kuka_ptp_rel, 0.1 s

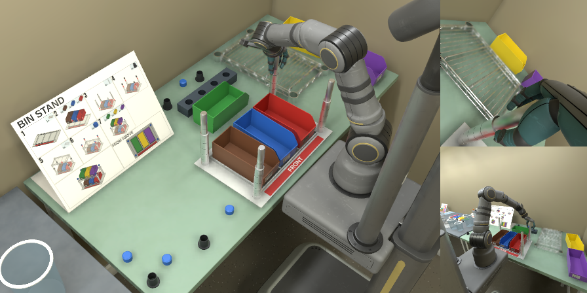R joints -19 21 -32 104 -31 53 93, 471 -161 167, -1 0 -100, 8 -100 0, 32, tips 13 17 105, 18 62 105, 3 61 105. Torso joints 580. Base. Camera -201 884 1146, 44 -51 -74, -75 -66 1

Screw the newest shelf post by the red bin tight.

PTP_REL {A1 3.21, A2 -2.66, A3 1.37, A4 2.86, A5 1.66, A6 -7.01, A7 -12.02}
